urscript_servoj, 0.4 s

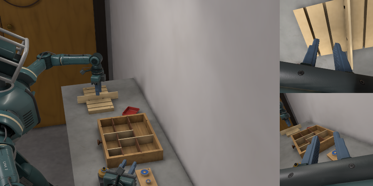R joints 59 71 -66 75 -4 63 -99, 542 -334 208, 42 91 0, 91 -42 0, 30. L joints 74 78 -70 96 87 -95 0, 422 463 105, 0 0 -100, 29 96 1, 30. Torso joints 370. Base. Camera 477 -1400 1096, 9 87 -48, 99 -11 -1
servoj([1.0332, 1.2353, -1.1538, 1.3049, -0.0660, 1.0991, -1.7253]) # right
rq_move(186) # right
servoj([1.2997, 1.3687, -1.2269, 1.6707, 1.5196, -1.6520, -0.0032]) # left
rq_move(185) # left
set_torso([0.370])
set_base([0.000, 0.000, 0.0000])

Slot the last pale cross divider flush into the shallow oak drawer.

servoj([1.0334, 1.2350, -1.1539, 1.3041, -0.0662, 1.0993, -1.7253]) # right
servoj([1.2405, 1.4588, -1.2271, 1.5882, 1.5315, -1.5855, 0.2588]) # left
set_base([0.000, 0.000, 0.0001])
